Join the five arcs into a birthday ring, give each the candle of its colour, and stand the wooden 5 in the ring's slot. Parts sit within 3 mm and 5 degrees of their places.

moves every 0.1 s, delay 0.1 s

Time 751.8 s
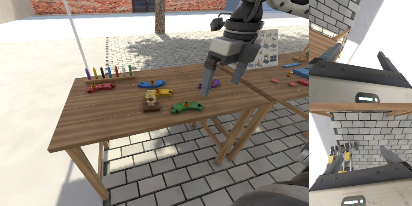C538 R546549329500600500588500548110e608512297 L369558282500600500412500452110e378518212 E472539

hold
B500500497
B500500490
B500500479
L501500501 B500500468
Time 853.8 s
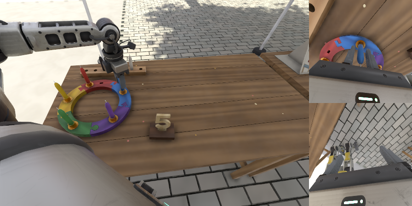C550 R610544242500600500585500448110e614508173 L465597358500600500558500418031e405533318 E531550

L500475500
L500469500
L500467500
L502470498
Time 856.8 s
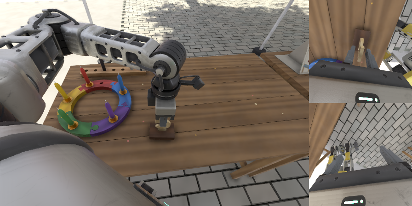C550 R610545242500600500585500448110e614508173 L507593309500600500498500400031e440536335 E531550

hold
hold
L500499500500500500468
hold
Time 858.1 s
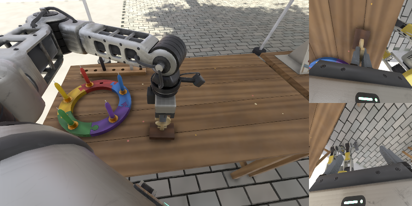C550 R610545242500600500585500448110e614508173 L507588310500600500498500400007e440534335 E531550

L477477520500498500500
L467478529500498500500
L461478535500498501500
L457480538500497501500
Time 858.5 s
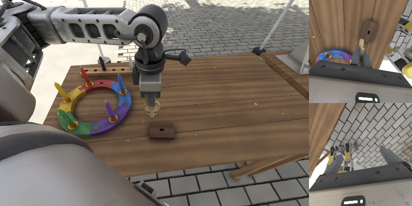C550 R610545242500600500585500448110e614508173 L494577321500600500501500400007e423529330 E531550

L456481539500497500500
L456482539501497500500
L456483539501497501500
L457483539500497501500
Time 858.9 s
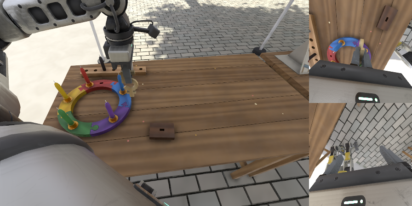C550 R610544242500600500585500448110e614508173 L477570336501600500505500400007e409527321 E531550

L457483540
L456484540501498500500
L455485539501497500500
L455491540501497501500
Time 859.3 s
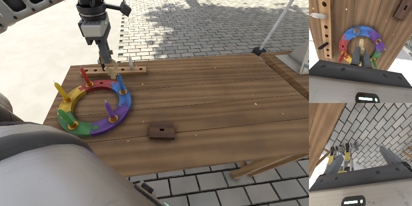C550 R610545242500600500585500448110e614508173 L458563353501600500509500400007e401526314 E531550

L456500539500497501500
L461515536500497501500
L467529530
L477540521501499500500
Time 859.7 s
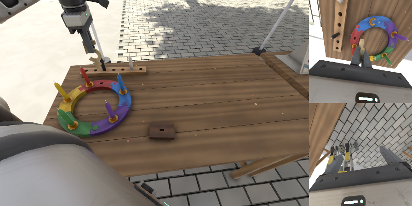C550 R610545242500600500585500448110e614508173 L439567370500600499513499401007e399527312 E531550

L487544513501499500500
L494539506
L499530502
L500520500
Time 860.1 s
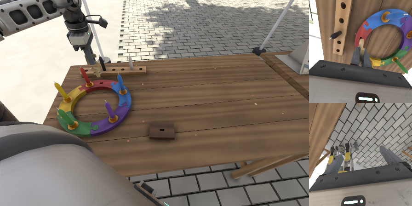C550 R610544242500600500585500448110e614508173 L435583373500600500514500401007e398529311 E531550

L501513500
L500506500
hold
hold
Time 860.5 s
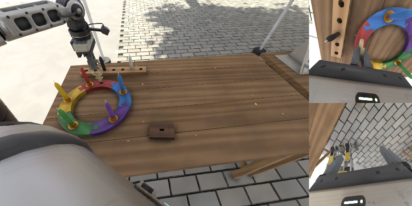C550 R610545242500600500585500448110e614508173 L435586373500600500514500401007e398529311 E531550

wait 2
L501504499
L501508499
L500508499
L500506500
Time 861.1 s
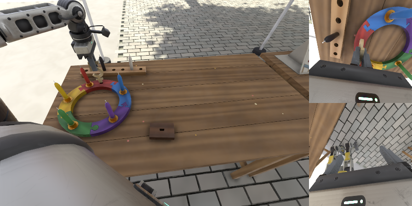C550 R610545242500600500585500448110e614508173 L435589373500600500514500401007e398530311 E531550

L500506500
L500507500
L500508500
L500508500
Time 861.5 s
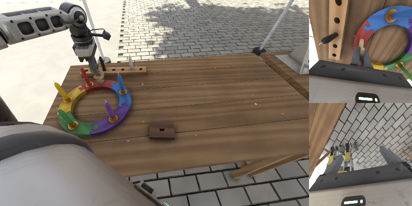C550 R610545242500600500585500448110e614508173 L435592373500600500514500401007e398530311 E531550

L500507500
L500506500
hold
hold
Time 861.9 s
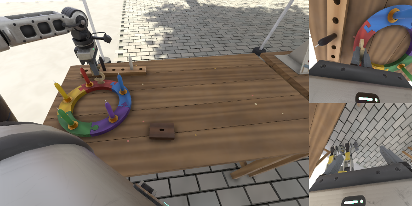C550 R610545243500600500585500448110e614508173 L435594373500600500514500401007e398531311 E531550

L500502500500500500515
hold
hold
hold
hold
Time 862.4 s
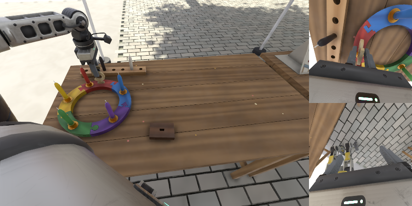C550 R610545242500600500585500448110e614508173 L435594373500600500514500401022e398531311 E531550

hold
L500494500
L500486500
L500477500
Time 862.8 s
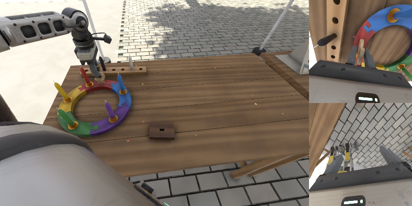C550 R610545242500600500585500448110e614508173 L435594373500600500514500401022e398530311 E531550

L499470501500500500540
L495468507500500500540
L489470516500500500540
L481476528500500500540
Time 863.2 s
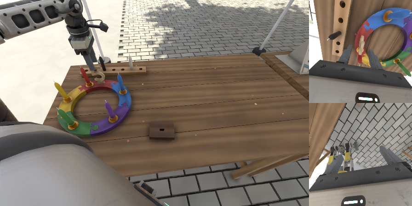C550 R610545242500600500585500448110e614508173 L434580375500600501514501401074e399529312 E531550

L475481536500500500536
L475485535
L479489529
L486493520500500501500
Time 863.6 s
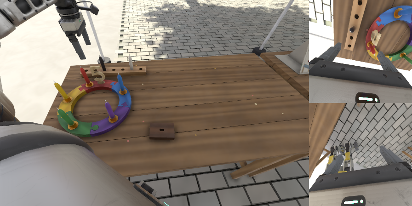C550 R610544242500600500585500448110e614508173 L425573387501600500514500401110e405529318 E531550

L491497513
L495499506
hold
hold
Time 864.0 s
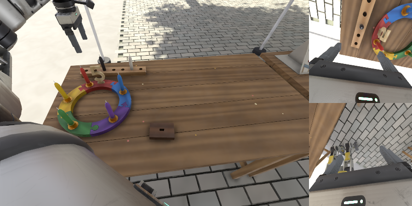C550 R610545242500600500585500448110e614508173 L421571393500600500514500401110e411528323 E531550

hold
hold
hold
hold
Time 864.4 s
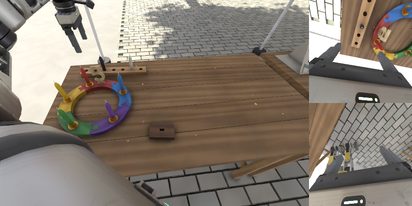C550 R610545242500600500585500448110e614508173 L421571393500600500514500401110e411528322 E531550

hold
hold
hold
hold
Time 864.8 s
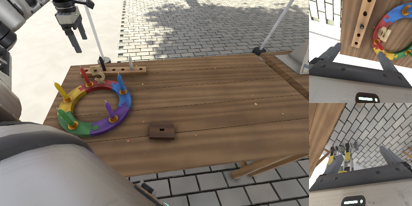C550 R610545242500600500585500448110e614508173 L421571393500600500514500401110e411528322 E531550

done
